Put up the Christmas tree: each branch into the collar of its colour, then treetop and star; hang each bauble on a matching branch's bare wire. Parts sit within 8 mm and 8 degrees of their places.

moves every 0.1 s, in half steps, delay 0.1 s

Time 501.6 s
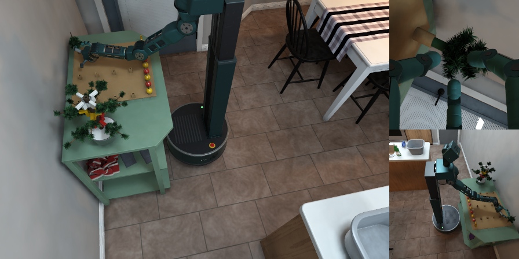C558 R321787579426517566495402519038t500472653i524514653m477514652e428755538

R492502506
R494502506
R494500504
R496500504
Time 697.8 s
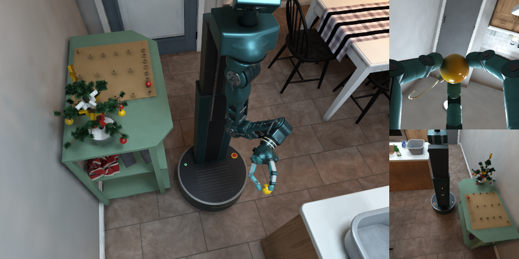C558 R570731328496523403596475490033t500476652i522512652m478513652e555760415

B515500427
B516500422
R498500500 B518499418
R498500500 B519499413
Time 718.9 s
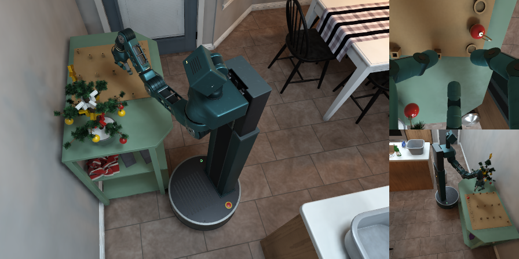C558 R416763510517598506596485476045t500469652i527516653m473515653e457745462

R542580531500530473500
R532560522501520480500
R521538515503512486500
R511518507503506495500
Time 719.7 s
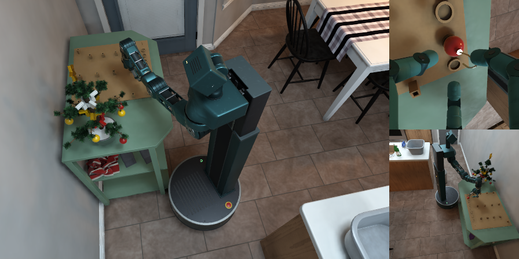C558 R427783517539592498581465454045t500469652i527516653m473515653e458748463

R507516498
R515536498
R521548499
R523550499
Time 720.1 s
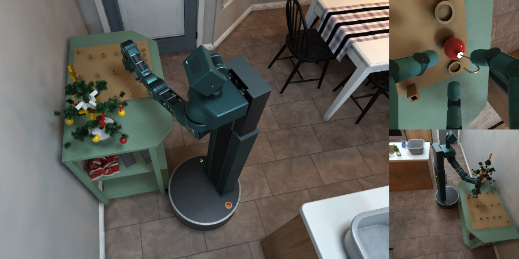C558 R429787517539592498581465454045t500469652i527516653m473515653e459752462

R521546499
R515536498
R511526499
R509518498
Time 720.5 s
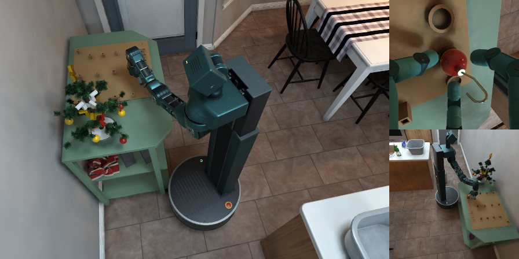C558 R433796517539592498581465454045t500469652i527516653m473515653e462761461

R504510499
hold
hold
Rt500503500i497498500m503498500
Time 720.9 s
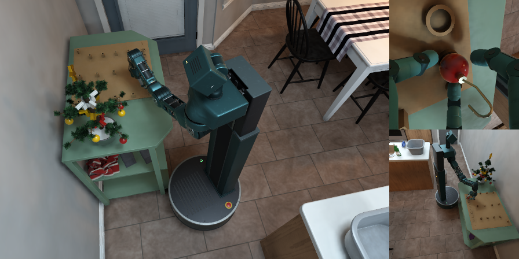C558 R434799517539592498581465454045t500469652i527516653m473515653e463763461

Rt500505500i495497500m505497500
hold
Rt500505500i495497500m505497500
Rt500505500i495497500m502499500
Rt500502499i496498498m504498498
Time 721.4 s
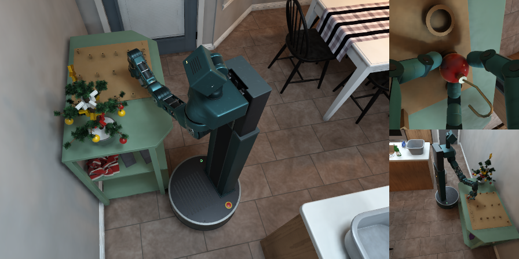C558 R434799517539592498581465454035t500474653i523513653m477513653e463763461

Rt500505497i492496496m508495496
Rt500508496i488493494m512493494
hold
R500498500502500507500
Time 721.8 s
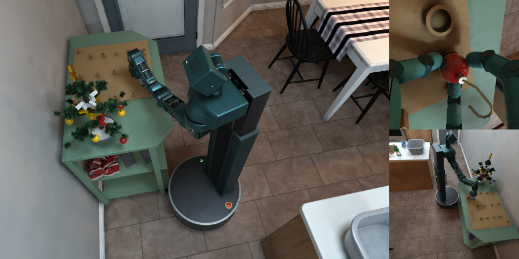C558 R434799517539592498581465454033t500475652i522512652m478512652e463763461

R502498499505500514500
R504498499507498520500
R504496499510498527500
R507496498511498530500
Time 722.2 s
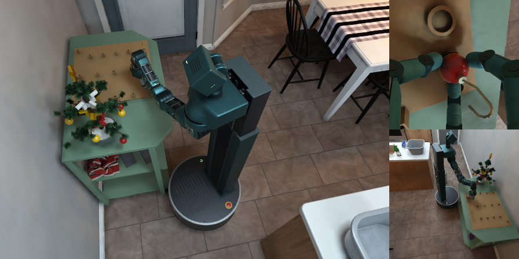C558 R434798517528596503585477453033t500475652i522512652m479512652e466768460

R507498498513498532500
R505500497513498532500
R507500498511498532500
R507500498511498532500
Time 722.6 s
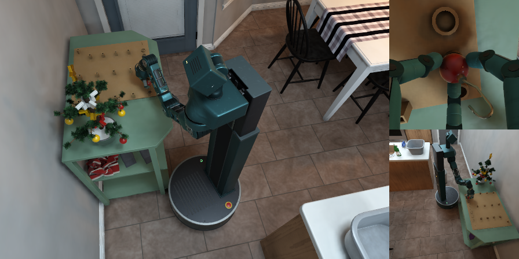C558 R435798517504599512589503454033t500475652i522512652m479512652e474780457

R507500498510498533500
R507502498512498534500
R504502499513498532500
R504502499513498532500
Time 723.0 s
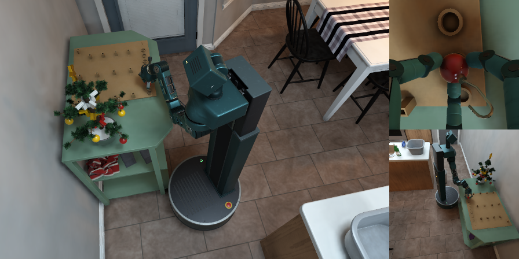C558 R435798516479595521585529456033t500475652i522512652m479512652e484790452

R505504497511496532500
R505506497511496532500
R504504499513498532500
R504504499511498532500
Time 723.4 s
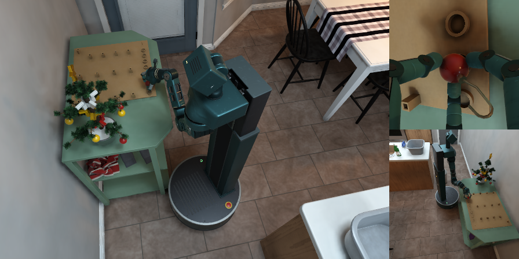C558 R436798516456585529576552462033t500475652i522512652m479512652e492798445

R504504499510498527500
R504504499507498520500
R502504499505500514500t500506498i492495496m508495497
R500502500502500507500t500502499i497498499m503498499
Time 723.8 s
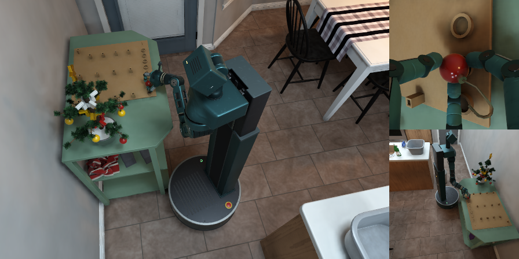C558 R436799516441574533566568467033t500475652i522512652m479512652e498804439

Rt500499500i501500500m499500500
Rt500499500i501501500m499501500
Rt500498500i502501500m499501500
Rt500498500i502501500m498501500
Rt500497500i503502500m497502500
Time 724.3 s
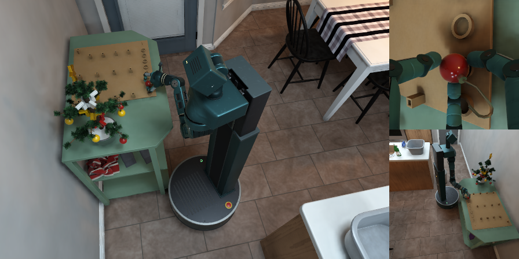C558 R436799516440572534564569467037t500473652i523514653m477513653e499805438

hold
Rt500498500
hold
Rt500499500
R500500500498500493500
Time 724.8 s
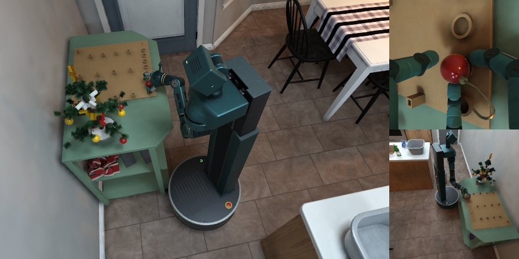C558 R436799516440572534565569467044t500470652i526515653m474515653e499805438

R498498500493500486500
R496498501489500479500m499500500
R495496503486502472500
R495496503485502468500
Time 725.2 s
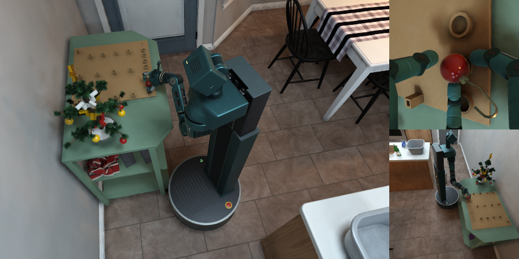C558 R436799516447579530571561464045t500469652i526515653m474515653e496802441

R496496501485502468500
R496496501485502468500
R495498503483500467500
R495498503483500467500
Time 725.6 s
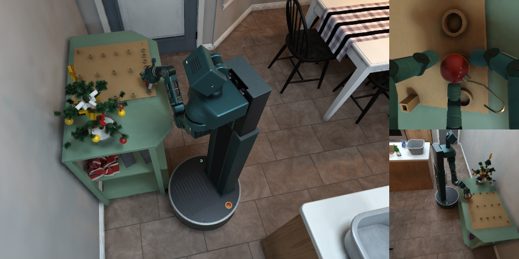C558 R435799516468592521582538458045t500469652i527515653m473516653e488794450

R493496502485502468500
R493498502485502468500
R493498502485500468500
R495498503485500468500
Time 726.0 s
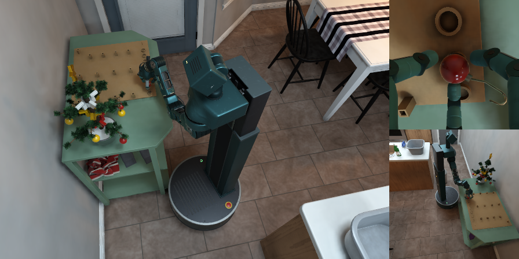C558 R435799517493599509588511454045t500469652i527515653m473516653e479783457

R496500501485502468500
R493500502485502468500
R493500502485502468500
R496500501486500472500
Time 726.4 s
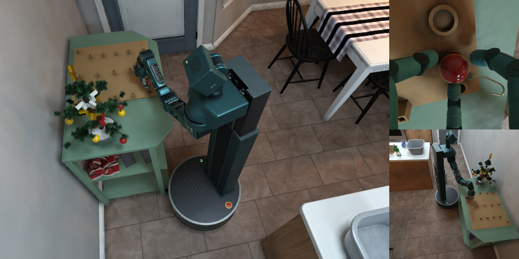C558 R434799517518598497587483453045t500469652i527515653m473516653e471771461

R498502501489500479500
R498500501494500484500
R498500500497500489500
R498500500
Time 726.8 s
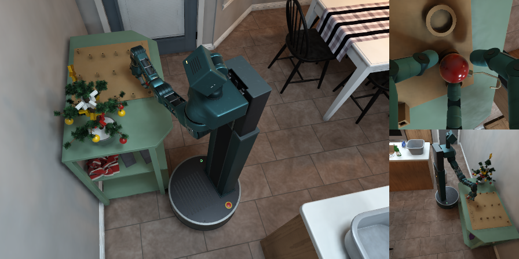C558 R434799517535593489582464455045t500469652i527515653m473516653e465759464

hold
R500500500500500500500
Rt500502500i497498500m503498500
Rt500504500i495497500m505497500
Rt500504500
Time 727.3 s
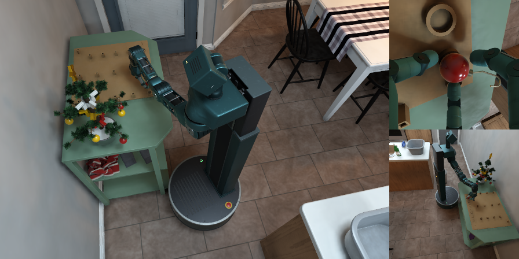C558 R434799517537592488581462456044t500470652i526515653m474515653e464757464

Rt500504501i495497500m505497500
Rt500504501i499500500m505497500
Rt500505500m500500499
R500500500t500503499i495497498m504497498
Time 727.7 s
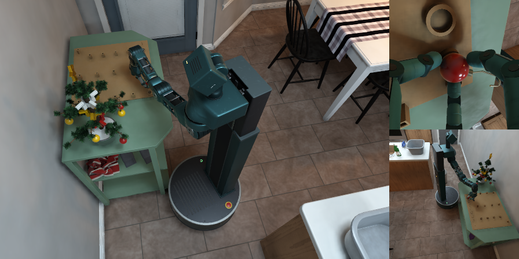C558 R434799517537592488581462456035t500474653i523513653m478513653e464757464

Rt500505497i489494496m509495496
R502498500t500507496i487493494m512493495
R500486500i488493495
R500472500
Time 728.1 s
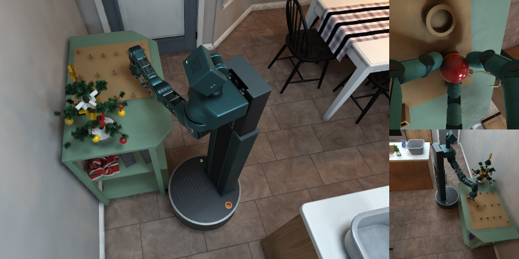C558 R434799517537592488581462456033t500475652i522513653m478513653e464757464

R500462500
R500458500t500508497
R500458500i488493495m512494495
R500464498
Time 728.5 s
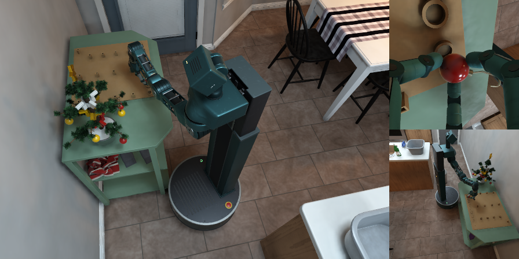C558 R434791517537592488581462456033t500475652i522512653m478512652e463753465

R500478498m512493495
R500492500
hold
hold
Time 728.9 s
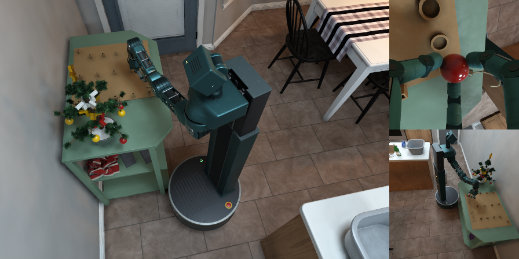C558 R434786517537592488581462456033t500475652i522512653m478512652e463750466

R487486501508490494500
R475472502517480488500
R461460501528468480500
R452452501533458475500
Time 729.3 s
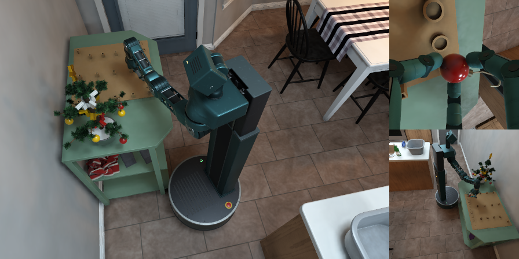C558 R432783518542591497582461459033t500475652i522512653m478512652e460748464

R446444501534452471500
R446440501532450469500
R445434497528446470500
R442428492522444470500
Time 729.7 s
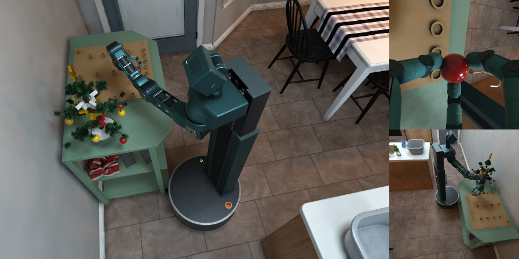C558 R421771519554577535584451478033t500475652i522512653m478512652e449746455

R439426489514442470500
R437424487507440471500
R436422482500438473500
R435424478496438476500
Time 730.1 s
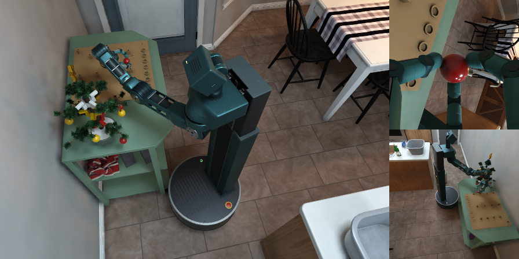C558 R407754518546559566575434507033t500475652i522512653m478512652e441739447

R436424474495436480500
R437426470492434482500
R439426464491436485500
R439426456492436490500
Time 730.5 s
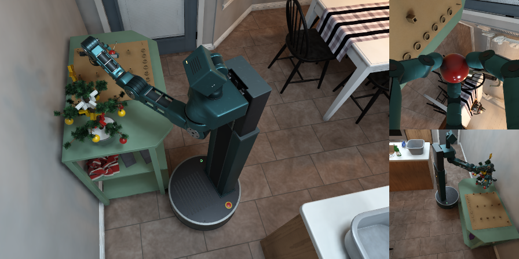C558 R393738513520557580551424541033t500475652i522512653m479512652e438725443

R442428451496440493500
R443430447497442495500
R444430443500446500500
R448432442503450503500
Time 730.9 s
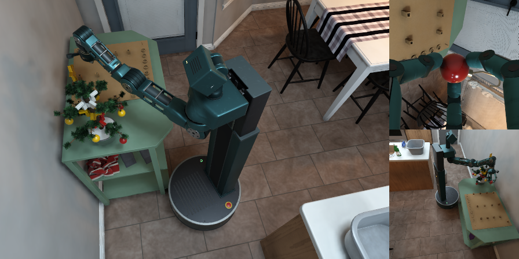C558 R378722502486559579522424561033t500475652i522512653m479512652e439710439

R449434438505452503500
R451434432507456506500
R452438428508460508500
R452442426508462508500
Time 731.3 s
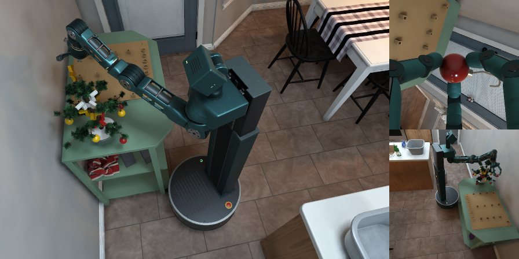C558 R366707488457556571502422562033t500475652i522512653m479512652e439700434

R453448422506464508500
R457452417506466510500
R458460411504470509500
R459470409500476508500
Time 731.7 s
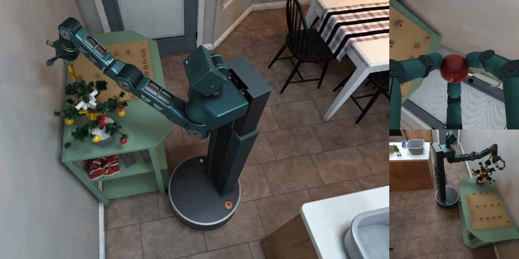C558 R355695470435549559490418557033t500475652i522512653m479512652e438694427

R460482404496480509500
R463492400492482508500
R467508401487486503500
R473520403482490500500
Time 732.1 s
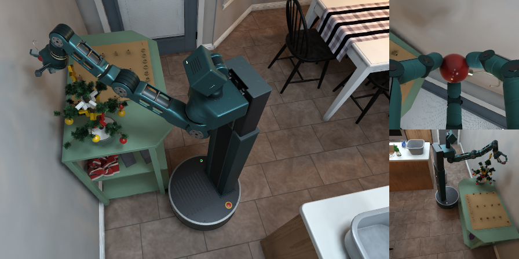C558 R346691449424545546486419557033t500475652i522512653m479512652e436693419

R478532404478494497500
R482542405477498492500
R488552406476502490500
R494558410476504488500
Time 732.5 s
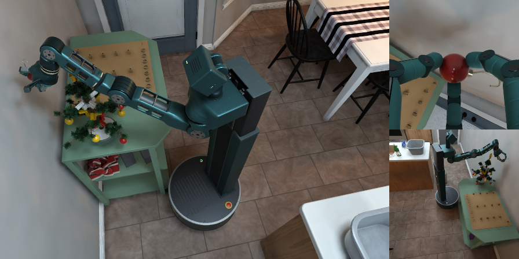C558 R341698427423554535481429568033t500475652i522512653m479512652e434694410

R498562415477504484500i487494495m513494495
R504564419478504480500i487494495m513494495
R510568420481506479500i487494495m513494495
R515572423483508477500i487494495m513494495
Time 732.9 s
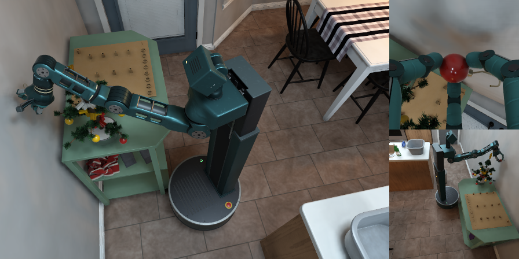C558 R341711408432568527476444580033t500475652i522512653m479512652e431700403

R516576426485508476500i487494495m513494495
R520578429487508476500i487494495m513494495
R523578434492510475500i487494495m513494495
R526580438496510474500i487494495m513494495
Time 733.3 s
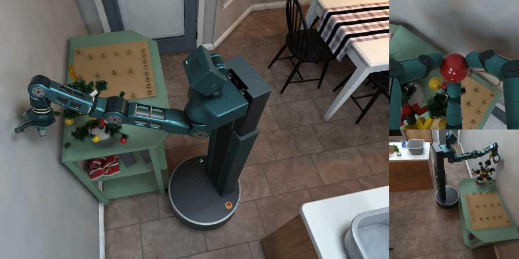C558 R345728391446581523473458587033t500475652i522512653m479512653e428707395

R529584441502508476500i487494495m513494495
R529588448508508477500i487494495m513494495
R528594455515506481500i487494495m513494495
R528598464523504483500i487494495m513494495
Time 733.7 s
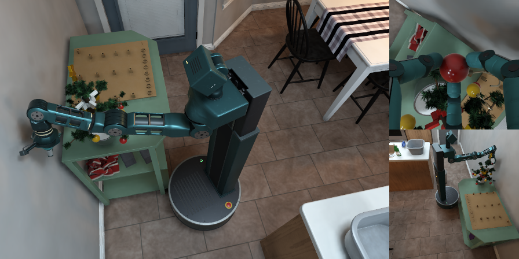C558 R351747379464589527472462588033t500475652i522512653m479512653e427716387

R524602477532498487500i487494495m513494495
R519600490543494492500i487494494m513494494
R512590511556488499500i487494494m513494494
R502574527563484505500i487494495m513495495
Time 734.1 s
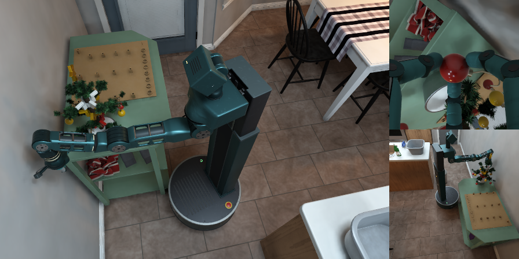C558 R357769374472583548467445577033t500475652i522512653m479512653e428731376

R496556542563490513500i487494495m513495495
R493538554563498522500i487494495m513495495
R494520558558506531500i487494495m513495495
R498506557554508540500i487494495m513495495
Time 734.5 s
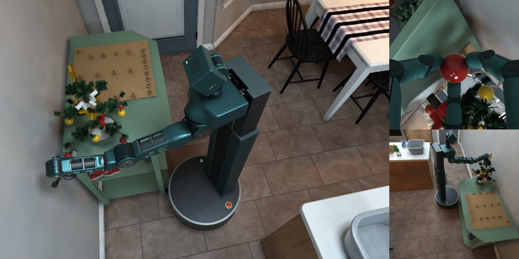C558 R356781384463550578470414541033t500475652i522512653m479512652e433751368

R506496551547510545500i487494495m513495495
R512492544541510543500i487494495m513495495
R510490533530506536500i487494495m513495495
R509492521518504525500i487494495m513495495
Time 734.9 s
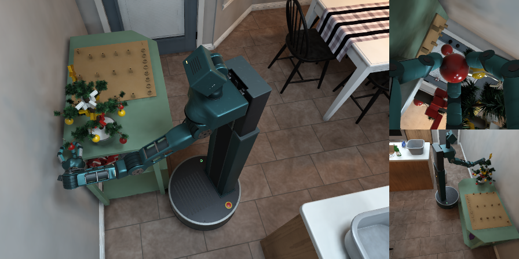C558 R357780395460507591501400508033t500475652i522512653m479512652e440769369

R506496510509502515500i487494495m513495495
Ri487494495m513495495
Ri487494495m513495495
Ri487494495m513495495
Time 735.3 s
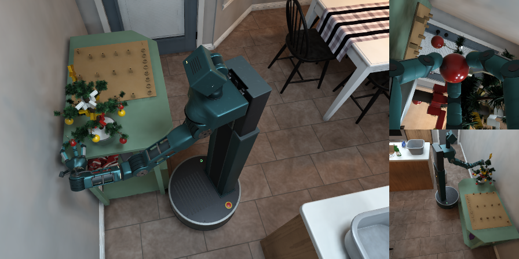C558 R358779398461494592513401500033t500475652i522513653m479512652e443774370

R502500500i487494495m513495495
R510500494499502498500i487494495m513495495
R519500488499504498500i487494495m513495495
R524500485498504500500i487494495m513495495
R524504485i487494495m513495495
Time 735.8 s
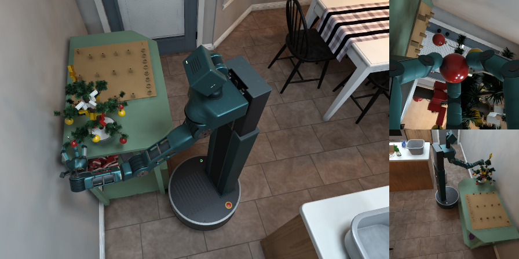C558 R360779397463496593512401500033t500475652i522513653m479512652e444775369

R517512490500502500500i487494495m513495495
R510516494i487494495m513495495
R505520497i487494494m513495494
R500518500i487494494m513495494
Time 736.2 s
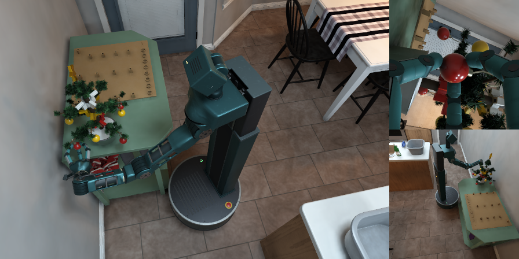C558 R364781394464496593512401500033t500475652i522513653m479512652e446778368

R498510500i487494495m513495495
R500504500i487494495m513495495
Ri487494495m513495495
Ri487494495m513495495
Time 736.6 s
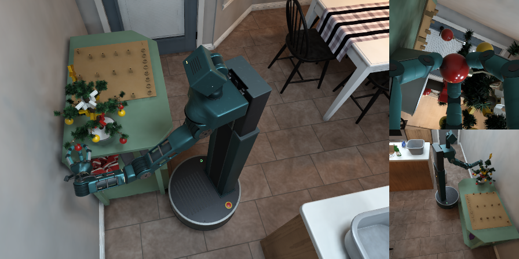C558 R364784394464496593512401500033t500475652i522512653m479512652e447778368

Rt500506498i490496496m510496496
Rt500502499i497499499m503499499
Rt500499500i501500500m499500500
Rt500499500m499501500
Rt500498500i501501500m499501500
Rt500497500i502501500m498501500
Rt500496500i504502500m497502500
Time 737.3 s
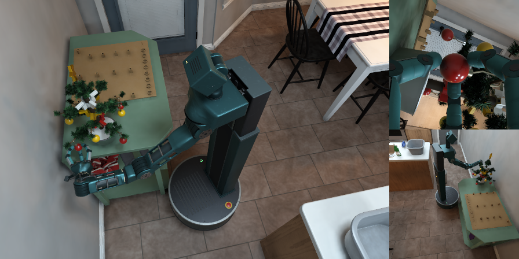C558 R364784394464496593512401500037t500474652i523514653m477513653e447778368

hold
hold
Rt500499500
hold
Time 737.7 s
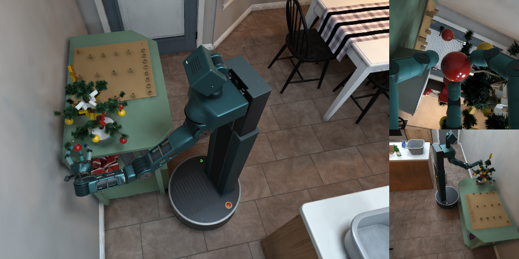C558 R364784394464496593512401500044t500470652i527515653m474515653e447778368

R505500489
R508500477
R513500466
R515502463
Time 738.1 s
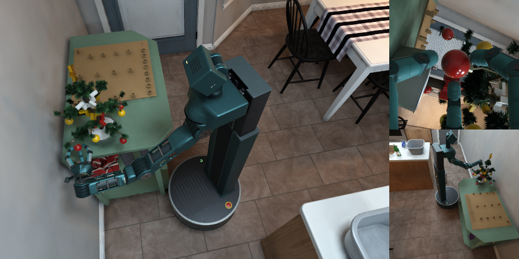C558 R365784392464496593512401500045t500469652i527516653m474515653e447778367

R515502465
R511502472
R506500485
R501500494
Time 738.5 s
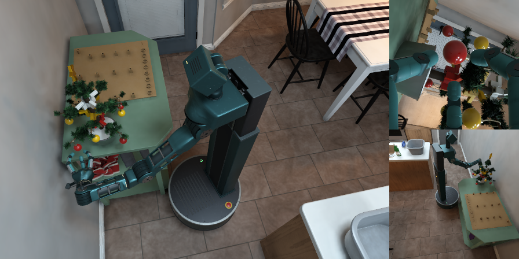C558 R368784384464496593512401500045t500469652i527516653m474515653e448777363

hold
hold
R508500485498500500500t500497500i502501499m497501499
R521502466t500492500i507504499m493504499
